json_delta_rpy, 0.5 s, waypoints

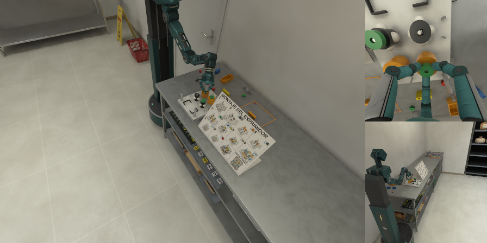R 640 -28 97, 1 1 -100, -75 66 0, 25, tips 0 -20 152, 19 11 151, -17 10 152. Base. Camera 1376 -754 1005, -50 36 -79, 54 84 3

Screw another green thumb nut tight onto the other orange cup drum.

{"arm": {"position": {"x": -0.1, "y": -1.4, "z": 0.7}, "rotation": {"roll": -0.1, "pitch": 0.2, "yaw": -31.4}, "grip": 0.06, "thumb": {"thumb_x": 0.0, "thumb_y": 20.3, "thumb_z": -10.3}, "index": {"index_x": -21.4, "index_y": -12.7, "index_z": -12.9}, "middle": {"middle_x": 23.5, "middle_y": -14.3, "middle_z": -15.2}}, "base": {"forward": -0.2, "left": 0.0, "turn_left": 0.0}}
